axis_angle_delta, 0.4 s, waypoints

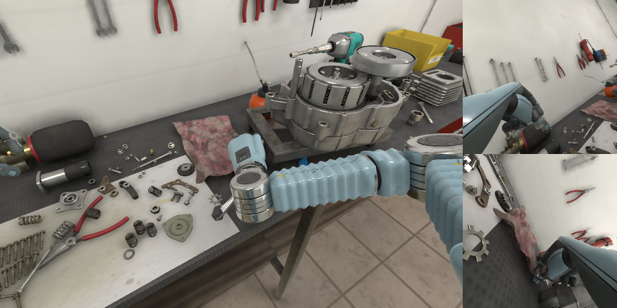R 557 -225 922, 24 -52 -82, 96 -1 28, 0, tips 18 74 127, 18 94 128, 7 67 82, -9 63 72, -20 60 63. L 512 225 1096, 37 -42 -83, -86 17 -47, 3, tips 17 -69 129, 16 -108 127, 7 -69 82, -10 -63 72, -20 -60 62. Head -19 41. Camera 126 -27 1357, 71 -24 -66, -32 -95 0

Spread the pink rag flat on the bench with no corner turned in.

right position: -0.1 0.0 -0.2; rotation: 0.38 0.93 0.02 0.2; gripper: 0.0; thumb: 0.0 2.2 -0.8; index: 0.4 -2.2 -1.0; middle: 0.1 0.0 -0.4; ring: 0.0 0.0 -0.4; little: 0.1 0.0 -0.4
left position: 0.0 0.0 0.0; gripper: 0.3; thumb: -0.1 0.0 -0.1; index: 0.0 0.1 0.0; middle: 0.0 0.0 0.0; ring: 0.0 0.0 0.0; little: 0.1 0.0 0.0
